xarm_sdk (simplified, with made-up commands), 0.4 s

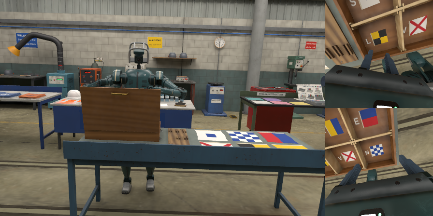R 367 -289 230, -1 -1 -100, 0 -100 1, 110. L 333 135 185, 0 0 -100, -51 -86 0, 34. Base. Camera 2500 241 663, -98 0 -20, 0 100 3
right.set_servo_cartesian([366.7, -289.0, 230.4, 179.7, 0.6, 0.1])
right.set_gripper_position(850)
left.set_servo_cartesian([333.4, 135.3, 184.8, 179.9, -0.4, -30.3])
left.set_gripper_position(264)
base.move(0.0, 0.0, 0.0)

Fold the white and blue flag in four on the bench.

right.set_servo_cartesian([366.7, -289.1, 230.3, 179.8, 0.6, 0.1])
left.set_servo_cartesian([333.5, 135.2, 184.8, 179.9, -0.4, -30.3])
base.move(0.9, 49.7, 0.0)
